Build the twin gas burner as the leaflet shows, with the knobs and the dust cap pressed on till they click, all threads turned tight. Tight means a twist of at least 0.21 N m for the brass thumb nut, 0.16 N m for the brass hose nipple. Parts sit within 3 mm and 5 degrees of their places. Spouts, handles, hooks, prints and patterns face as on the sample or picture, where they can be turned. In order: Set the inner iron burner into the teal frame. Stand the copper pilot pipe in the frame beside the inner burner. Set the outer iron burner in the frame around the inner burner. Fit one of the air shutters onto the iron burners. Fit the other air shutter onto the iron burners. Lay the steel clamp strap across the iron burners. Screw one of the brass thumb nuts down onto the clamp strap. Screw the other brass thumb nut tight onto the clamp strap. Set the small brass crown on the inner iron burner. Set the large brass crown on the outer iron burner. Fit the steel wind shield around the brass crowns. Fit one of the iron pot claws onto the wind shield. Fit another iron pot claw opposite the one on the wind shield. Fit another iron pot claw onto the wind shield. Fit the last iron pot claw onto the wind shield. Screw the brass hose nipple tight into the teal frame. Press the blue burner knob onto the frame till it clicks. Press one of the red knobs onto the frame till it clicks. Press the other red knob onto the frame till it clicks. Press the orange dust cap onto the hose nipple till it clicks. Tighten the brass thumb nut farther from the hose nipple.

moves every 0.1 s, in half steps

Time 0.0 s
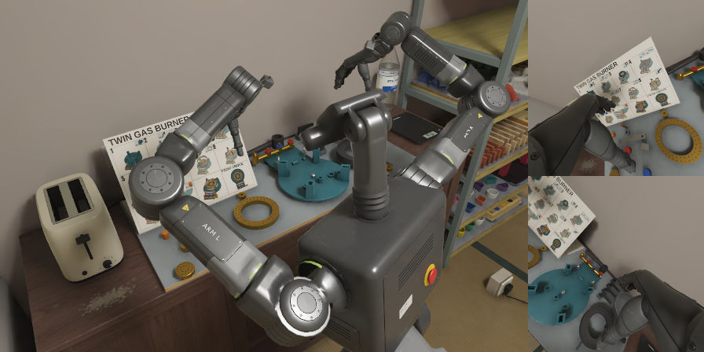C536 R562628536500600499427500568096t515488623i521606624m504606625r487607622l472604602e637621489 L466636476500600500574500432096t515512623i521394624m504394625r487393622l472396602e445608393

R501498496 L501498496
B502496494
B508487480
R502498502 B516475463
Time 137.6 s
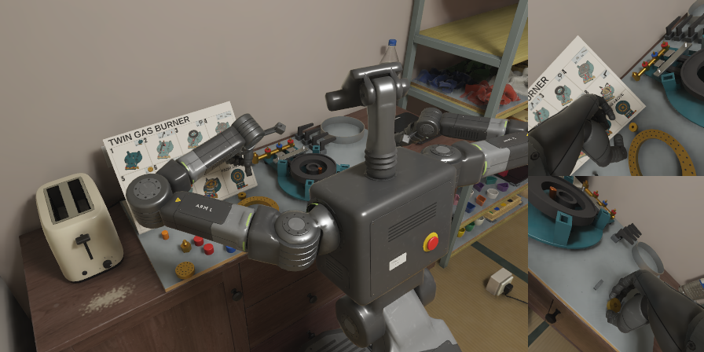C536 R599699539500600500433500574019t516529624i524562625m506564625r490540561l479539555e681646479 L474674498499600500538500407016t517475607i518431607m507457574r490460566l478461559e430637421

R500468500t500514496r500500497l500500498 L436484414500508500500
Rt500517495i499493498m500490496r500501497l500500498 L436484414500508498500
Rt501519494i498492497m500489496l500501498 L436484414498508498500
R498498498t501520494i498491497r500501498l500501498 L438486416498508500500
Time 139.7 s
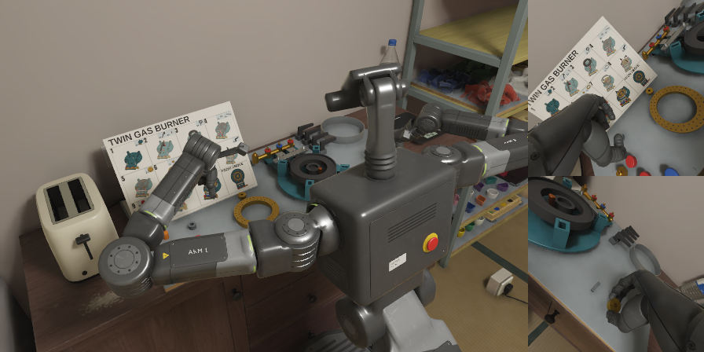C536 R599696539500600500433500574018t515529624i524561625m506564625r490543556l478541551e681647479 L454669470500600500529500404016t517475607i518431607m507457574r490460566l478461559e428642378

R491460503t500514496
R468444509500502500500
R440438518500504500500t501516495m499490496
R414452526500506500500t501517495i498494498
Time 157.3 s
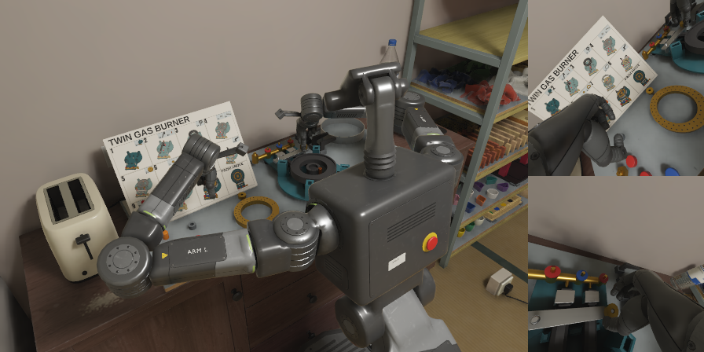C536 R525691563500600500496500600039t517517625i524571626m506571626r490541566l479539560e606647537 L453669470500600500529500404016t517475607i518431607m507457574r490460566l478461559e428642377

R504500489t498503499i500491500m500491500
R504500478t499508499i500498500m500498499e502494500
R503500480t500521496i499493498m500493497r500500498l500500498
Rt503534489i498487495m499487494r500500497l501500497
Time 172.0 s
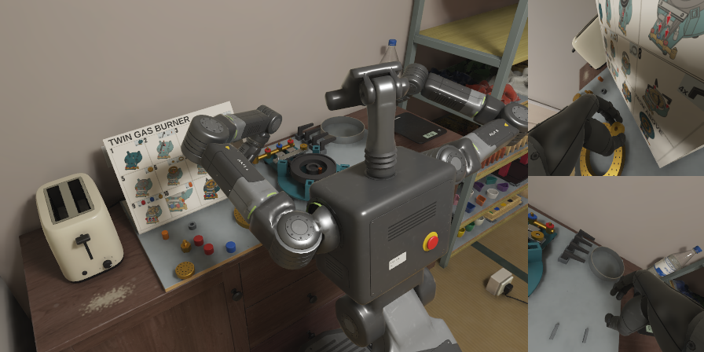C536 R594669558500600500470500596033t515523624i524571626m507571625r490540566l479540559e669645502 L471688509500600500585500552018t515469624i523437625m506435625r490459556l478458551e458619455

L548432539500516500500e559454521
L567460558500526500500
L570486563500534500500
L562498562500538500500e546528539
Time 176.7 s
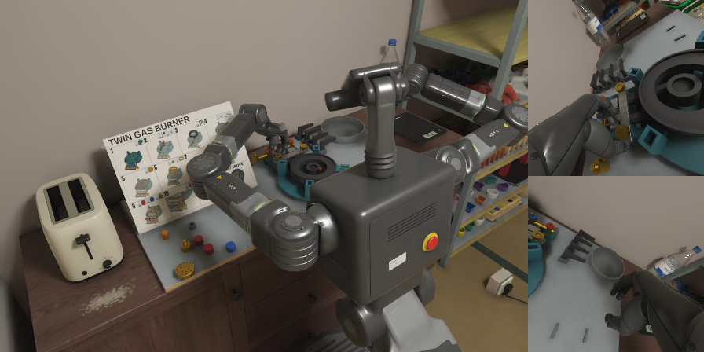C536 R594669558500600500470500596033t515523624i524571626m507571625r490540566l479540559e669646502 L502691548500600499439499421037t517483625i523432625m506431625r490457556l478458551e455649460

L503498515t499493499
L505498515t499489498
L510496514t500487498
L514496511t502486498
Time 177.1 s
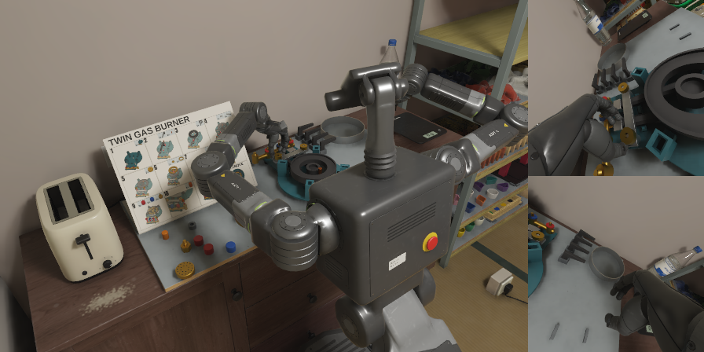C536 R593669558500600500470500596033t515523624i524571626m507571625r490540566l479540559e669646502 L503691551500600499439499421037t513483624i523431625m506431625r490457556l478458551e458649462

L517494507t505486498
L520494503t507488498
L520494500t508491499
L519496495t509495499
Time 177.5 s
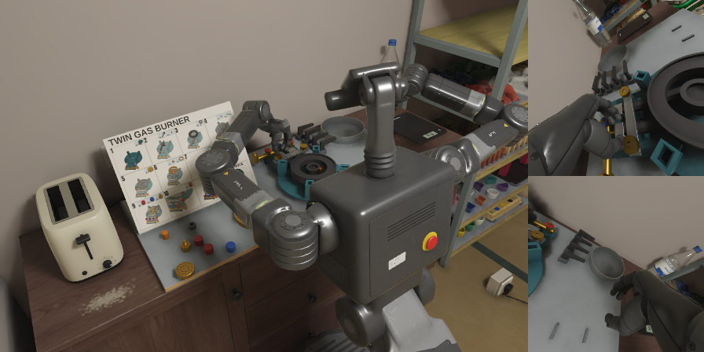C536 R594669558500600500470500596033t515523624i524571626m507571625r490540566l479540559e669646502 L505690553500600500438500421023t513469622i523431625m506430625r490457556l478458551e461649464

L516498493t508500501e502494500
L512500490t506503501e500494500
L506498487t502505502
L504498487t498506502
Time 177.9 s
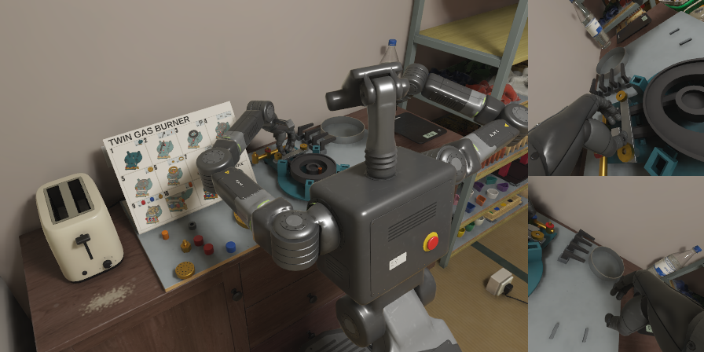C536 R594669558500600500470500596033t515523624i524571626m507571625r490540566l479540559e669645502 L508690552500600500438500421023t521469623i523431625m506430625r490457556l478458551e460648463

L501498484t497508502
L499500484t497510501
L493500483t498511501
L489500482t497512501
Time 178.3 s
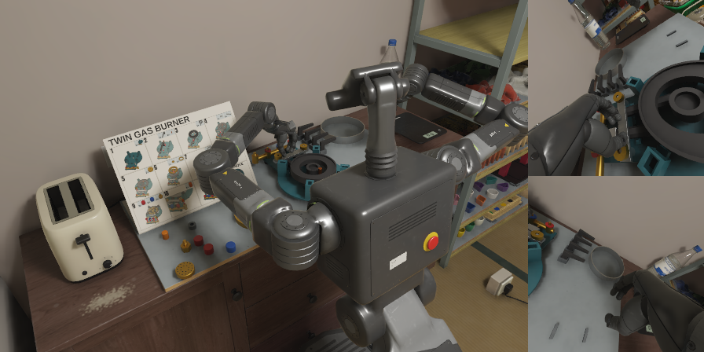C536 R594669558500600500470500596033t515523624i524571626m507571625r490540566l479540559e669645502 L509690550500600500438500421024t520470623i523431625m506430625r490457556l478458551e458648462

L484500485t496513502
L480500486t494514502
L477500490
L477500494t491511501
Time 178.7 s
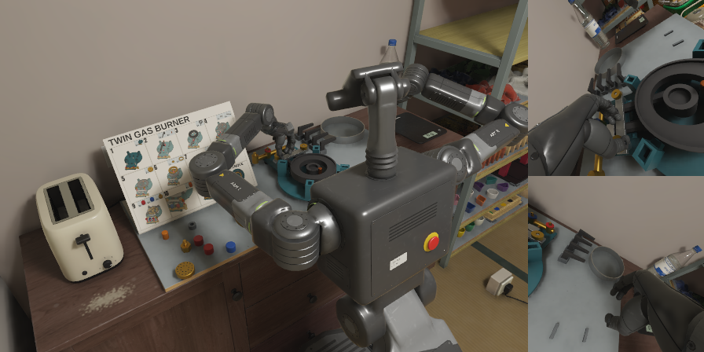C536 R594669558500600500470500596033t515523624i524571626m507571625r490540566l479540559e669645503 L507690547500600500439500421033t522479624i523431625m506430625r490457556l478458551e456648460

L480500500
L483498503t491501500
L489496506t493497499
L493496507t497494499
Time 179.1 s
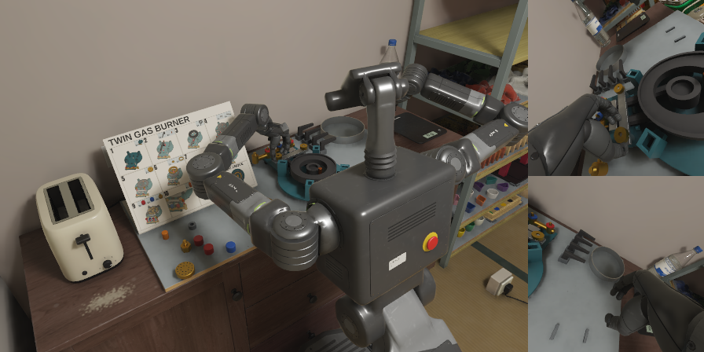C536 R593669558500600500470500596033t515523624i524571626m507571625r490540566l479540559e669645503 L503691548500600500439500421039t512485625i523431625m506430625r490457556l478458551e455649459

L497498508t500493499
L496498510t502492499
L500496512t502491499
L504496513t503489499
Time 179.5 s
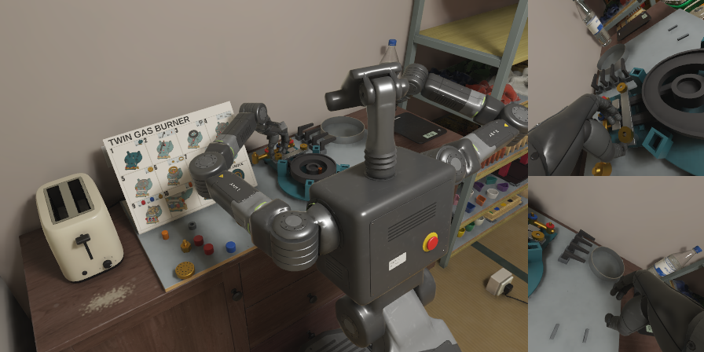C536 R594669558500600500470500596033t515523624i524571626m507571625r490540566l479540559e669646502 L502691550500600500439500421038t512483624i523431625m506430625r490457556l478458551e457649461

L510496512t504489499
L515496509t505488499
L513496504t507489499
Lt508489499
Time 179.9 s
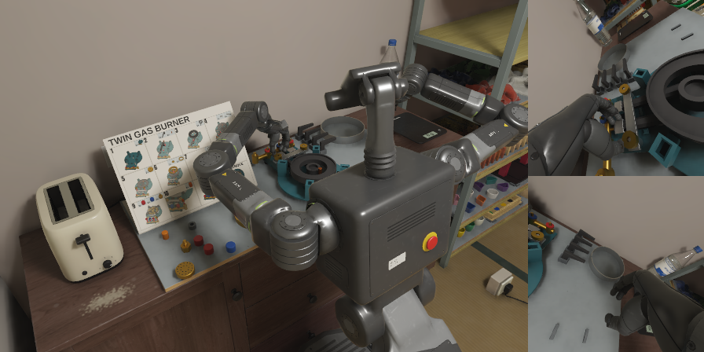C536 R594669558500600500470500596033t515523624i524571626m507571625r490540566l479540559e669646502 L503691553500600500439500421031t511477624i523431625m506430625r490457556l478458551e459649463

Lt509492499
Lt510495499
hold
L507496495t509501500
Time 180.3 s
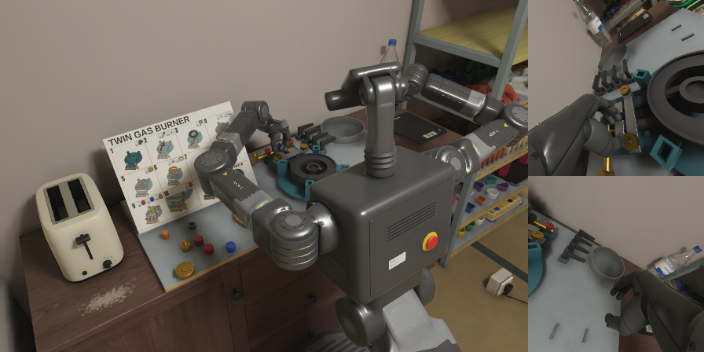C536 R594669558500600500470500596033t515523624i524571626m507571625r490540566l479540559e669646502 L504691553500600500438500421022t515468622i523431625m506430625r490457556l478458551e459649463

L511496498t509504501
L514498498t508506501
L515500495t507508502
L514500492t506509502
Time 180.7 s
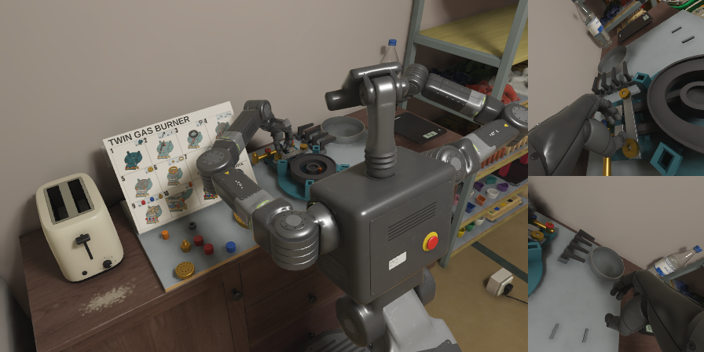C536 R594669558500600500470500596033t515523624i524571626m507571625r490540566l479540559e670646502 L506690554500600500438500421023t520469622i523431625m506430625r490457556l478458551e461649464

L510500490t504510502
L508500489t502511502
L504500487t500511502
L501500484t499511501e491494492
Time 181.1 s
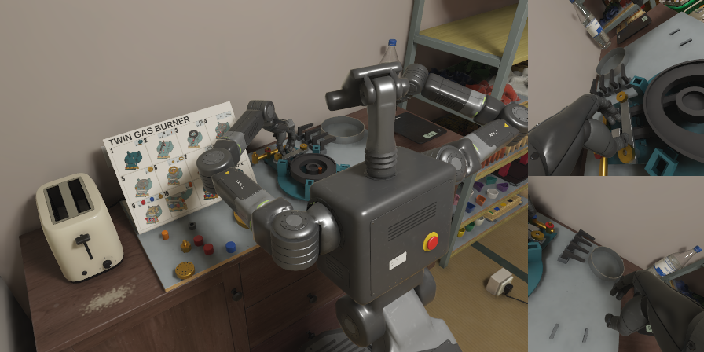C536 R594669558500600500470500596033t515523624i524571626m507571625r490540566l479540559e669645502 L509690552500600500438500421027t522473624i523431625m506430625r490457556l478458551e460649464

L497502481t498510501
L493502481t497511501
L489502482t495511501
L487500483t494511501
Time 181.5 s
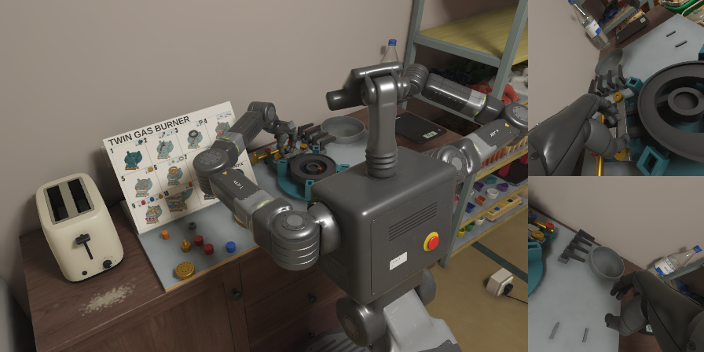C536 R594669558500600500470500596033t515523624i524571626m507571625r490540566l479540559e669645502 L509690549500600500438500421029t523475624i523431625m506430625r490457556l478458551e458648462

L482500487t493510501
L480500488t492508501
L479500492t491505500
L480500497t490502500
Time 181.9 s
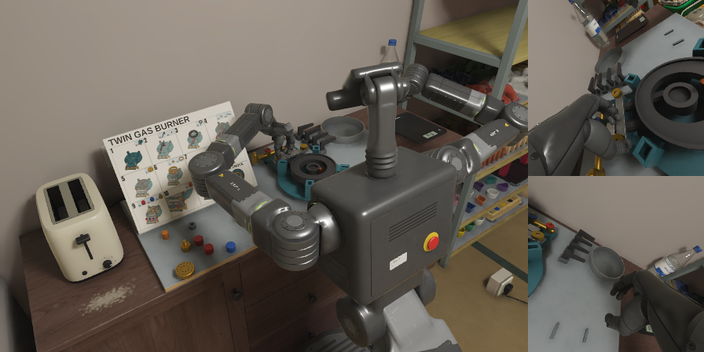C536 R594669558500600500470500596033t515523624i524571626m507571625r490540566l479540559e669645502 L506690547500600500439500421038t521484625i523431625m506430625r490457556l478458551e456648460

L484498501t490499500
L485498503t492495499
L489496506t495492499
L492496509t497491499
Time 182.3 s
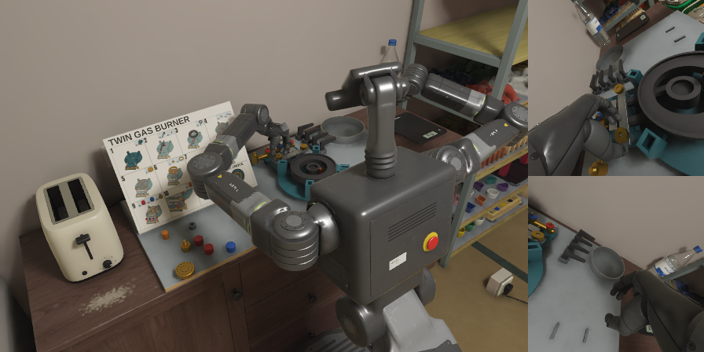C536 R594669558500600500470500596033t515523624i524571626m507571625r490540566l479540559e669645502 L503691548500600500439500421039t513485625i523431625m506430625r490457556l478458551e455649459

L496496510t499490499
L500498510t501489499
L502496513t503489498
L506496513t504489498
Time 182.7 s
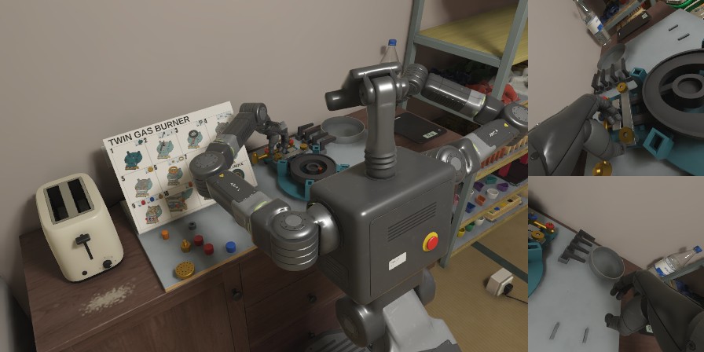C536 R594669558500600500470500596033t515523624i524571626m507571625r490540566l479540559e669645502 L502691550500600500439500421035t511481624i523431625m506430625r490457556l478458551e457649461

L512496510t505489498
L515496507t506490499
L517496505t508491499
L518496501t509494499
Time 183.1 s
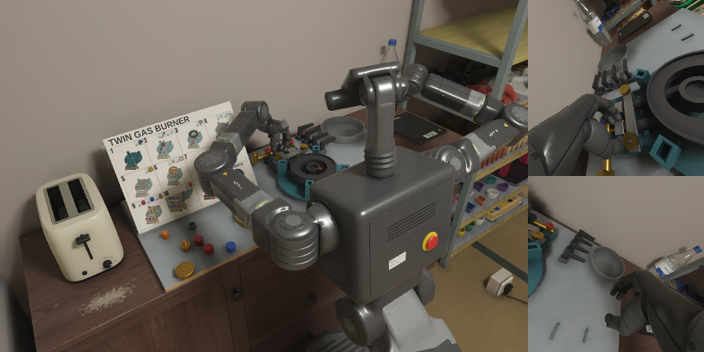C536 R594669558500600500470500596033t515523624i524571626m507571625r490540566l479540559e669646502 L504691553500600500439500421026t512472623i523431625m506430625r490457556l478458551e460649463

L518496499t509497500
L515498495t508501501
L512498492t505504501
L508498489t500506501
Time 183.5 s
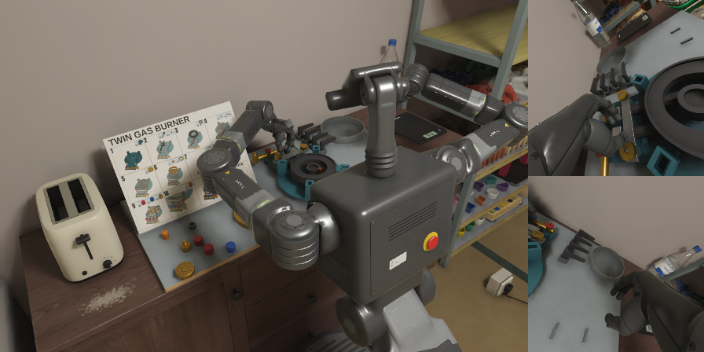C536 R594669558500600500470500596033t515523624i524571626m507571625r490540566l479540559e670645502 L508691553500600500438500421024t521469623i523431625m506430625r490457556l478458551e461649464

R498498498 L504498489t497506501
L502498486t497507502
L499498484t498509502
L495498481t498510502
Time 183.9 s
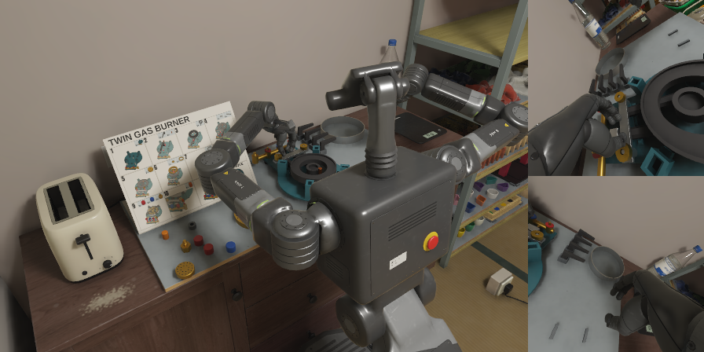C536 R594670558500600500470500596033t515523624i524571626m507571625r490540566l479540559e669645502 L509690551500600500438500421024t518470623i523431625m506430625r490457556l478458551e459649463

L491500482t498511502
L487500483t497512502e488494490
L482500485t496514501
L480500488t495515501
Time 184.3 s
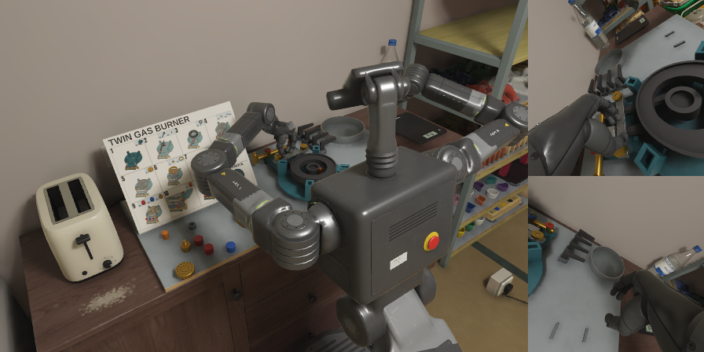C536 R594669558500600500470500596033t515523624i524571626m507571625r490540566l479540559e669645502 L509690548500600500438500421025t521471623i523431625m506430625r490457556l478458551e457648461

L477502492t493515501
L476502496t491512501
L480500500t490506500
L485498503t492500500
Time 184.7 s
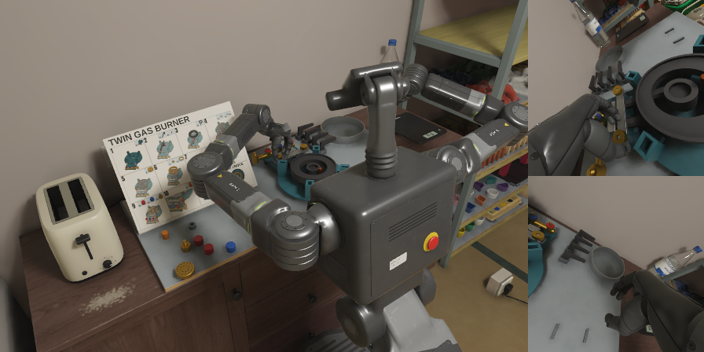C536 R593669558500600500470500595033t515523624i524571626m507571625r490540566l479540559e669645502 L504691547500600500439500421041t515487625i523431625m506430625r490457556l478458551e455648459

L491496507t498495500
L495496507t503491500
L496496510t504490499
L498498510t504488499
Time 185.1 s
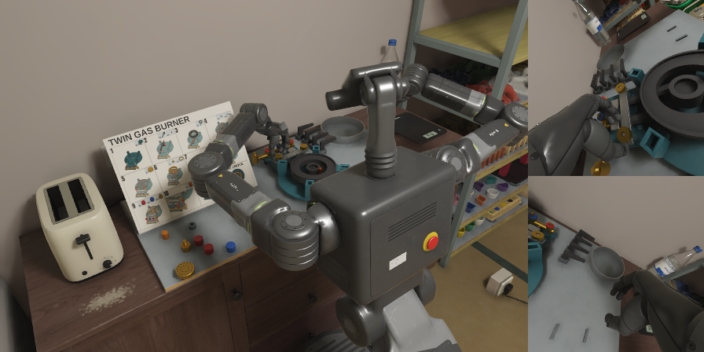C536 R594669558500600500470500596033t515523624i524571626m507571625r490540566l479540559e669645502 L503691549500600500439500421040t515486625i523431625m506430625r490457556l478458551e456649460

Lt503486498
Lt503485498
Lt504485498
Lt505485498
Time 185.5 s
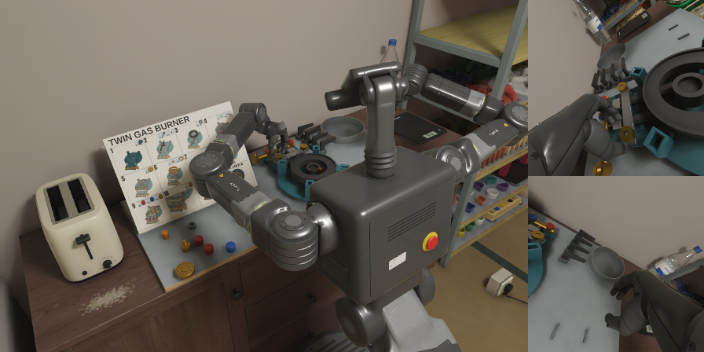C536 R594669558500600500470500596033t515523624i524571626m507571625r490540566l479540559e669645502 L502691550500600500439500421036t514481624i523431625m506430625r490457556l478458551e457649461

Lt506485497
L508496501t507485497
L511494506t507485497
L515494509t508486497
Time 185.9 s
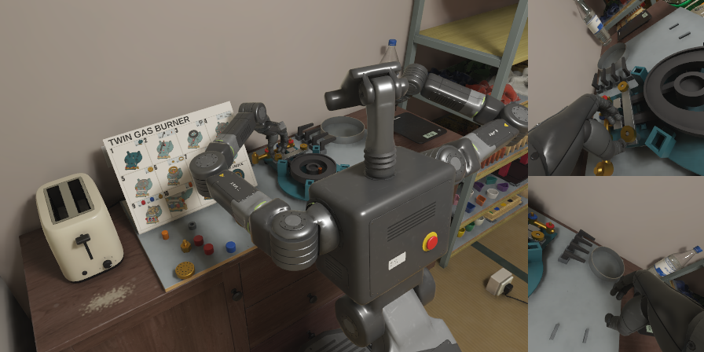C536 R594669558500600500470500596033t515523624i524571626m507571625r490540566l479540559e670645502 L502691551500600500439500421031t513477624i523431625m506430625r490457556l478458551e457649461

L519494509t509487497
L521494506
L518496501t509495499
L514498498t506501501
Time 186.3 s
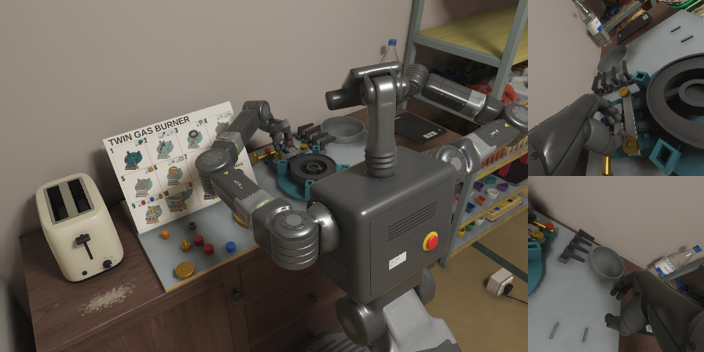C536 R594670558500600500471500596033t515523624i524571626m507571625r490540566l479540559e670645502 L506690553500600500438500421019t521465621i523431625m506430625r490457556l478458551e460649463

L511498498t497509503i500499500r500502504l500501503
L509498495t494511503m500499500
L509498493t493511502i501498500r500503504l501503504
L506498489t494511501r500502503l501502503
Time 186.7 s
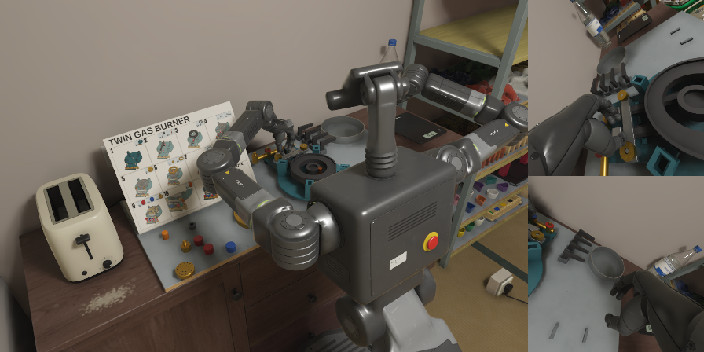C536 R594670558500600500470500596033t515523624i524571626m507571625r490540566l479540559e670645502 L508690553500600500438500421025t518470623i523430625m506430625r490459560l478460554e461648464

L504498487t496511501r500500502
L499500484t498512501r500500502
L495500481t499513502l500500501
L491500480t500515502r500500501
